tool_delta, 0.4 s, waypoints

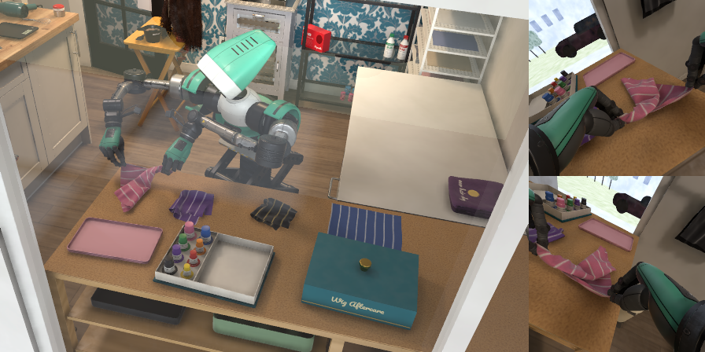R -460 1135 1584, 25 95 -16, -17 -11 -98, 0, tips 15 42 125, 25 48 125, 4 47 126, -10 43 56, -22 42 51. L -282 1121 1535, -29 96 0, 33 10 94, 0, tips 15 -40 125, 24 -48 125, 5 -49 126, -10 -43 56, -22 -42 51. Base. Camera 1993, 4 59 81, 100 -7 0

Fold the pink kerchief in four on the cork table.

R498492506500500500500t502516494i497493497m500492496r500500500l500500500 L500509507499499500500t501483494i498508497m500509495r500500500l501501500 B500500500
